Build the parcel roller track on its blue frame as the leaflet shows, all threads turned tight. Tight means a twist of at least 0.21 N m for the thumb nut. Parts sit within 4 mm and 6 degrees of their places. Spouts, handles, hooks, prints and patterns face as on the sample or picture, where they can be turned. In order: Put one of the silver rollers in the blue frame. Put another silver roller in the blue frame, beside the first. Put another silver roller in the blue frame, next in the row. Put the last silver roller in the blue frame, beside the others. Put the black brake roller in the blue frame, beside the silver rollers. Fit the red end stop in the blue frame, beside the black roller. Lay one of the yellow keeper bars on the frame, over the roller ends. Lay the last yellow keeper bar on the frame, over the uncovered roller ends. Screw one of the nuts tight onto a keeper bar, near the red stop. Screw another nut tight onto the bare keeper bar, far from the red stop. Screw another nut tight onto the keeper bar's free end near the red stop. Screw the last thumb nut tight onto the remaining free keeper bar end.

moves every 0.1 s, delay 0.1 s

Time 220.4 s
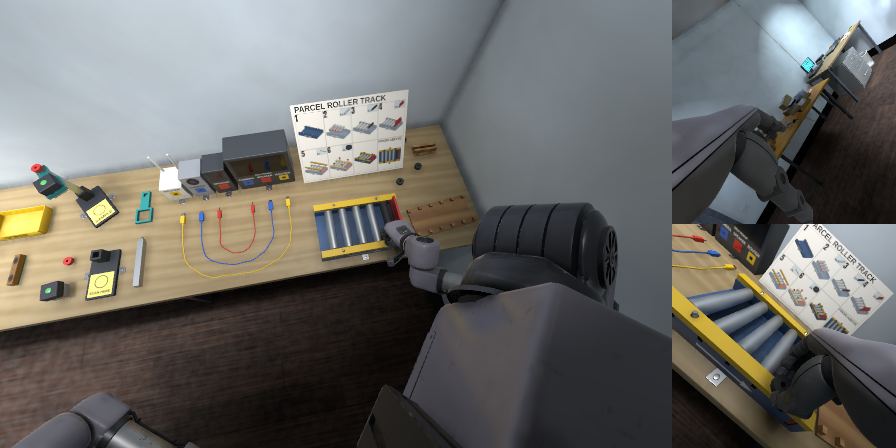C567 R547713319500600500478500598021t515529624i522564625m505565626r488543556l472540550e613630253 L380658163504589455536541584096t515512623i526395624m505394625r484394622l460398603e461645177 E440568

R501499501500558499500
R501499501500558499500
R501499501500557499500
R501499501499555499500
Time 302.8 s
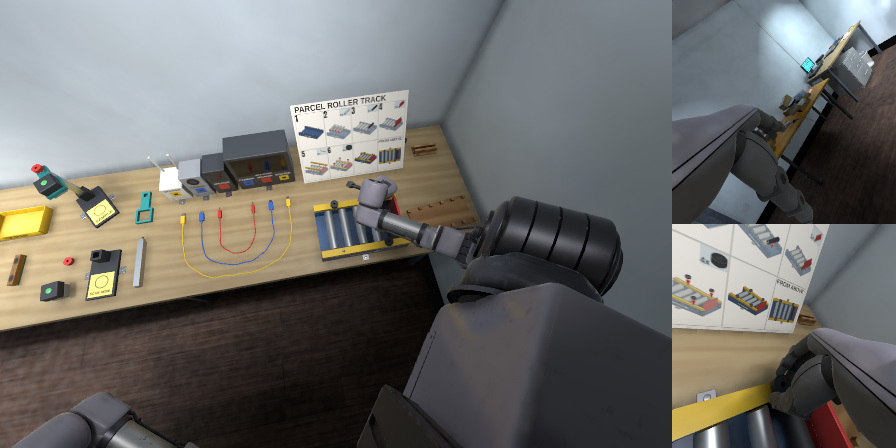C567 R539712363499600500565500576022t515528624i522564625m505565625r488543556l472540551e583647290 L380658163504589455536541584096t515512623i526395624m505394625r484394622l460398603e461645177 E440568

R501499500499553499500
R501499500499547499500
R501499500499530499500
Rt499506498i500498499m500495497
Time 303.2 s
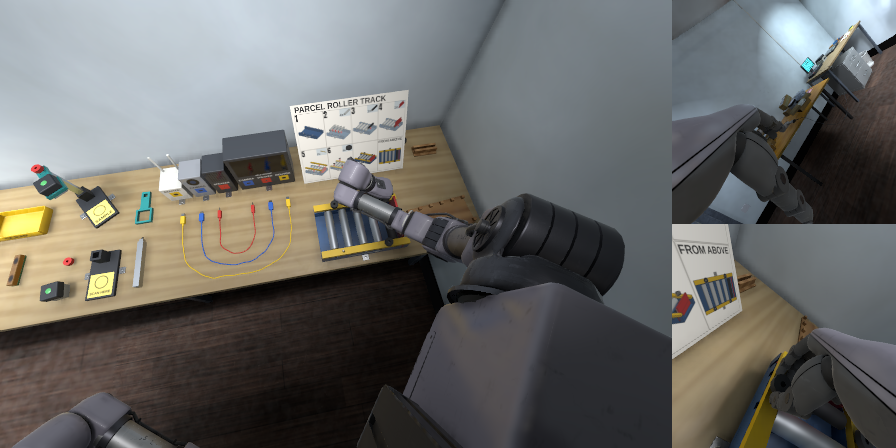C567 R540712363500600500600500510022t515528624i522564625m505565626r488543556l472540551e567647300 L380658163504589455536541584096t515512623i526395624m505394625r484394622l460398603e461645177 E440568

R500500499500502500500
Rt500507498
R500499500500500500500t500509498i500497499
Rt500508498m500495498
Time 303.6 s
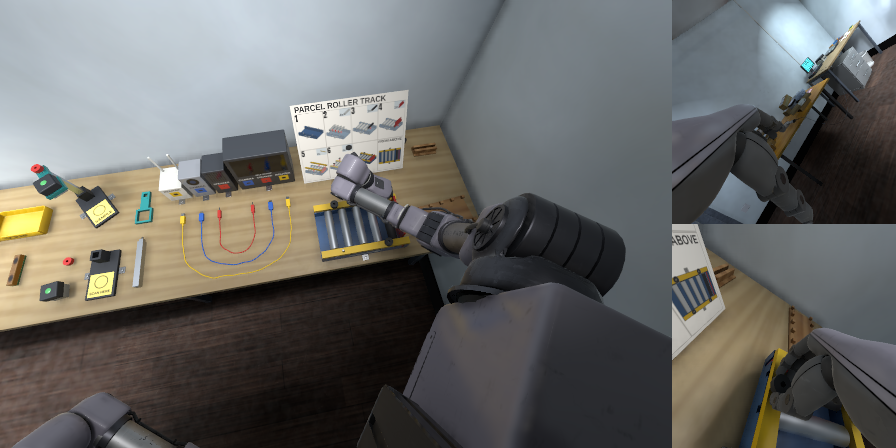C567 R540712363500600500600500498022t515527624i522564625m505565625r488543556l472540551e565647302 L380658163504589455536541584096t515512623i526395624m505394625r484394622l460398603e461645177 E440568

R500499500500498500500t500503499i500499500m500498499
R500499499500495500500t500499500i500501500m500501500
R500499499500492500500
R500500500500489500500t500499500i500501500m500501500
R500500500500480500500t500499500i500501500m500501500
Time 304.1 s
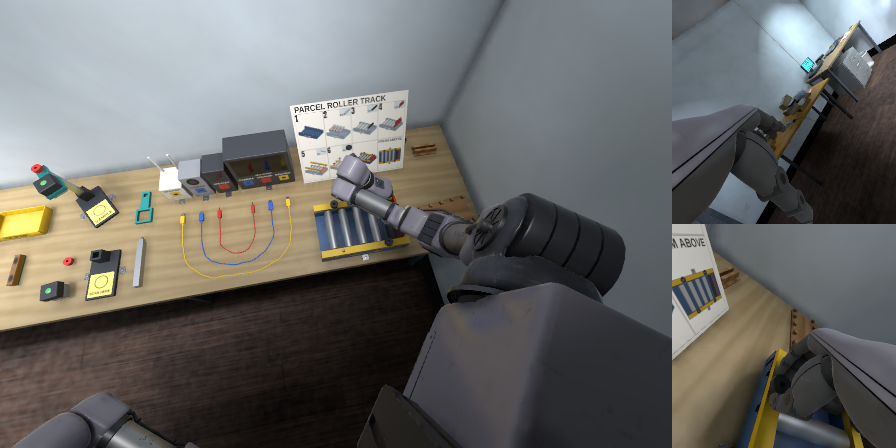C567 R540712363500600500600500504025t515526624i522566625m505566625r488543556l472540551e565647301 L380658163504589455536541584096t515512623i526395624m505394625r484394622l460398603e461645177 E440568

R500500500500470500500t500498500i500502500m500502500
R500501499500459501500t500498500i500502500m500502500
R499501500500449501500
R500501500500443500500i500502500m500502500r500499504l500499503
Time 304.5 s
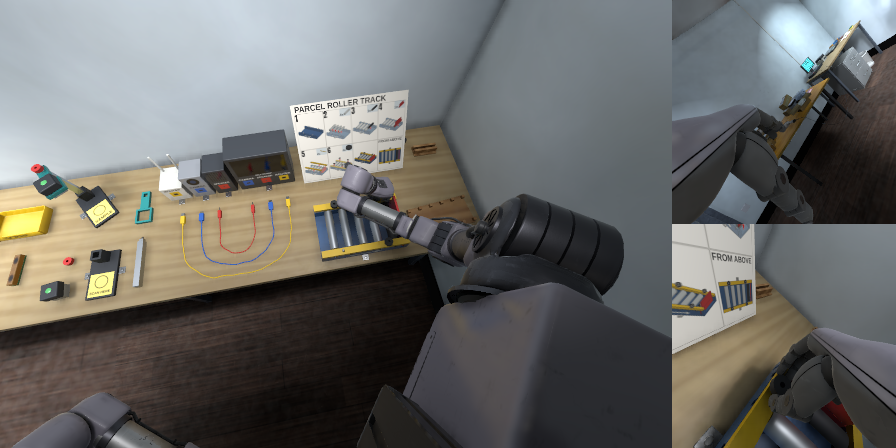C567 R540712363500600500590500543029t515524624i522568625m505568625r488543556l472540551e573648295 L380658163504589455536541584096t515512623i526395624m505394625r484394622l460398603e461645177 E440568

R500500499500442500500m500502500r500498506l500499504
R500499499500442501500r500497507l500499505
R500499500500442502500i500501500r500499505l500499504
R500500500500441502500r500500504l500499504
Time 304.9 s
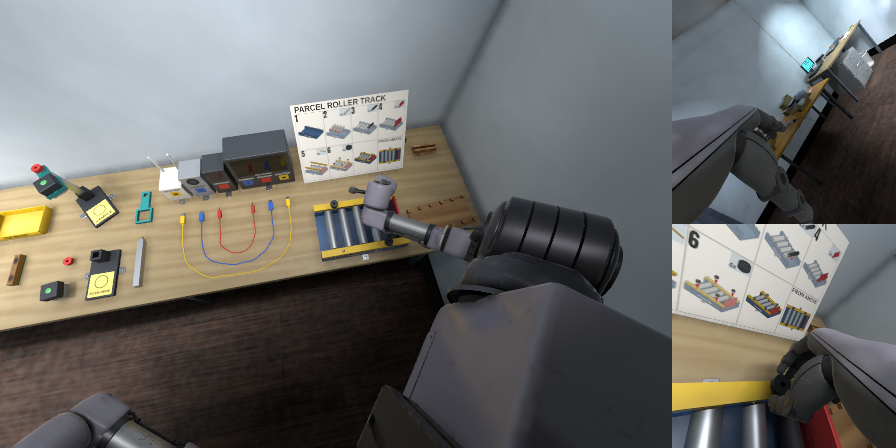C567 R539712363501600499520500598031t515523624i523569625m505570625r489540563l473539556e598639290 L380658163504589455536541584096t515512623i526395624m505394625r484394622l460398603e460645177 E440568

R499500499500442501500
R500500499500447501500
R500499499500453502500r500500501
R501499500499458502500
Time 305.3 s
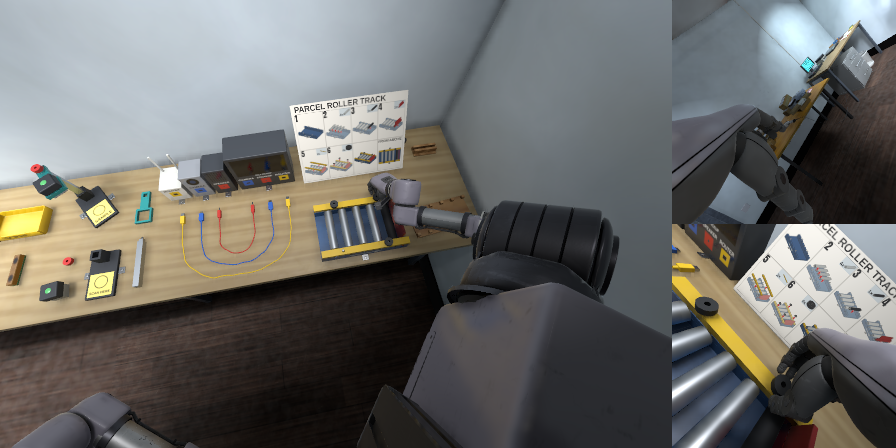C567 R539712362501600500451501587032t515523624i523570625m505570625r489540565l473538559e609629297 L380658163504589455536541584096t515512623i526395624m505394625r484394622l460398603e460645177 E440568

R501499501499464501500
R500499501500469501500
R501500500500470500500
R501500500500470500500
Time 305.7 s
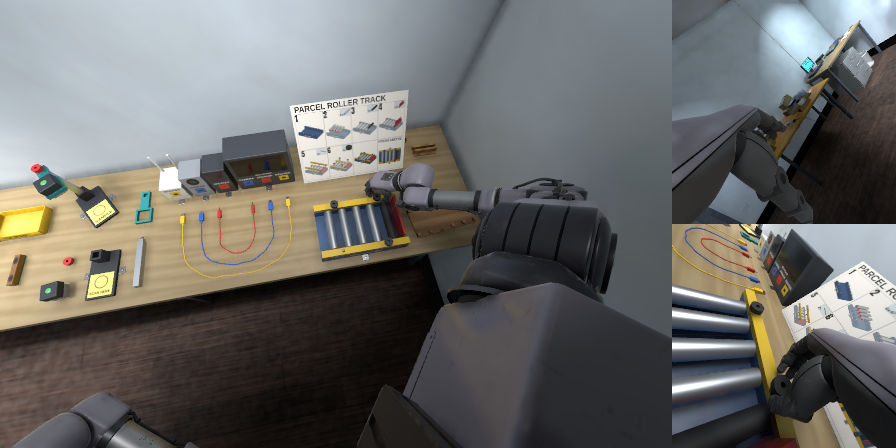C567 R539712362500600500413500549032t515523624i523570625m505570625r489540566l473538559e613619308 L380658163504589455536541584096t515512623i526395624m505394625r484394622l460398603e460645177 E440568

R501500501499469500500
R500499501499469500500
R499498500499470500500
R499499499499464500500
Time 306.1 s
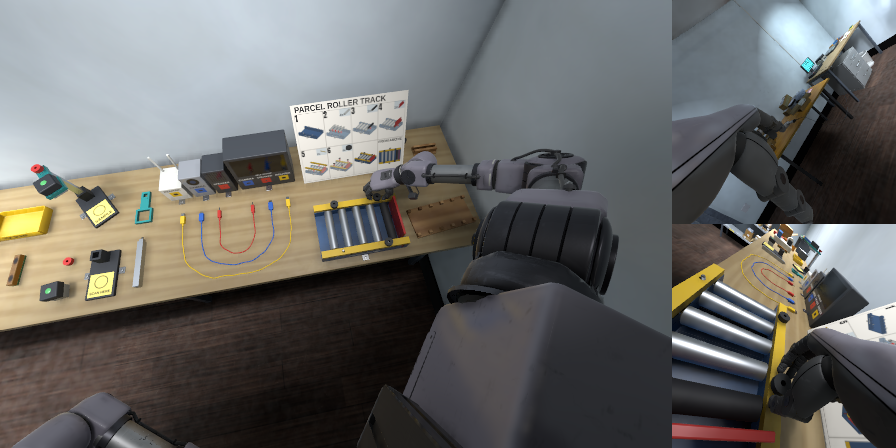C567 R540713362500600500400500508032t515523624i523570625m505570625r489540566l473538559e609612320 L380658163504589455536541584096t515512623i526395624m505394625r484394622l460398603e461645177 E440568

R500499500499454500500
R500499500500445500500
R500499500500442500500
R501500500499441499500
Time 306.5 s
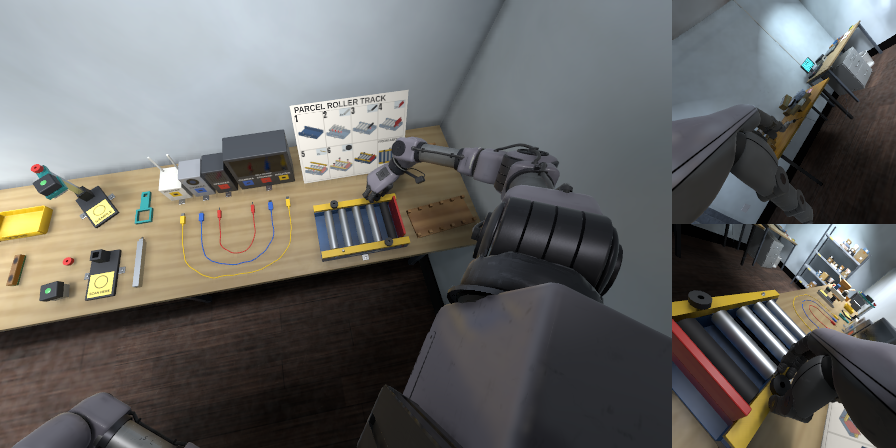C567 R540712362499600501414500449032t515523624i523570625m505570625r489540566l473538559e598618324 L380658163504589455536541584096t515512623i526395624m505394625r484394622l460398603e461645177 E440568

R501500500499442499500
R501500500499444498500
R500500500500450498500
R500500500500463498500
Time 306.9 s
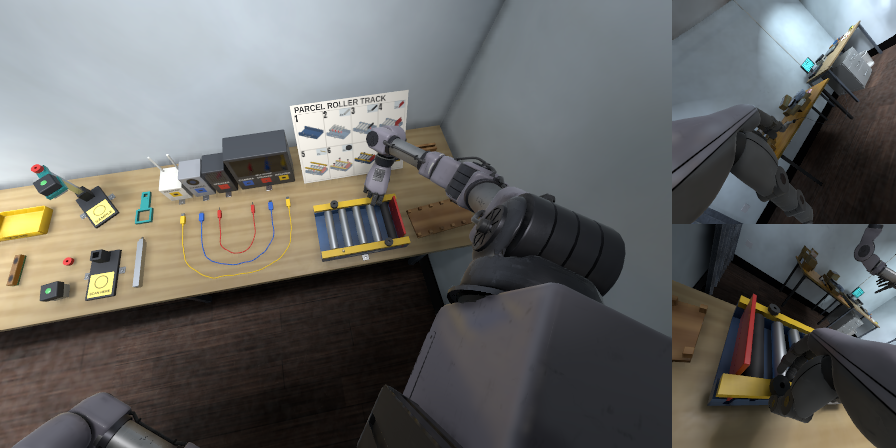C567 R540712363498600500480500402032t515523624i523570625m505570625r489540566l473538559e577630324 L380658163504589455536541584096t515512623i526395624m505394625r484394622l460398603e461645177 E440568

R500500500500480498500
R501500500500493498500
hold
hold
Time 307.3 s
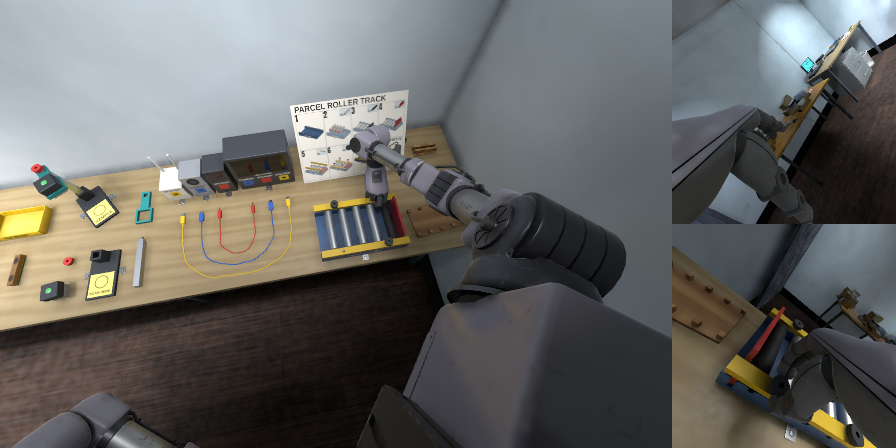C567 R540712363499600500515500401032t515523624i523570625m505570625r489540566l473538559e568634322 L380658163504589455536541584096t515512623i526395624m505394625r484394622l460398603e461645177 E440568

R500500500500503499500t500503500i500499500m500497500
R500500501500506500500t500505500i500497500m500495500
R501500501500508500500t500499500
R501500500500512500500t500499500i500497501m500495500
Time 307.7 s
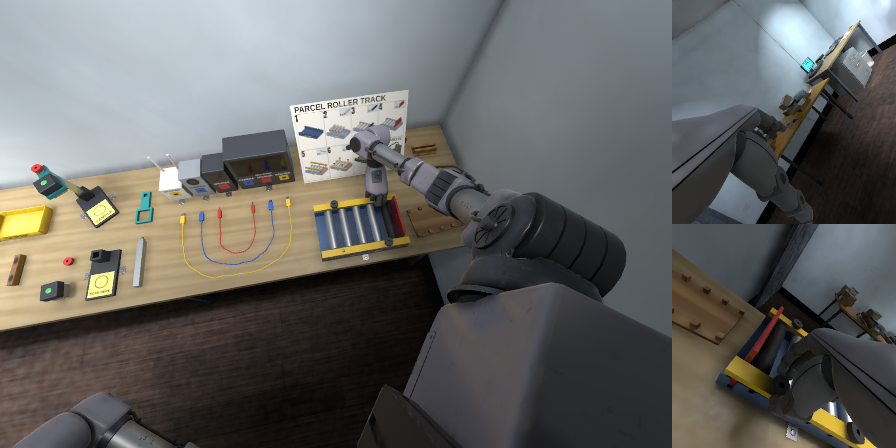C567 R540712363500600500511500401029t515524624i522569625m505568625r489540566l473538559e569634323 L380658163504589455536541584096t515512623i526395624m505394625r484394622l460398603e461645177 E440568

R500500499500521500500i500497501m500495500
R500500499501532500500i500496500m500495500
R501500500501544500500i499494500m500501500
R500500500500554500500i499494500
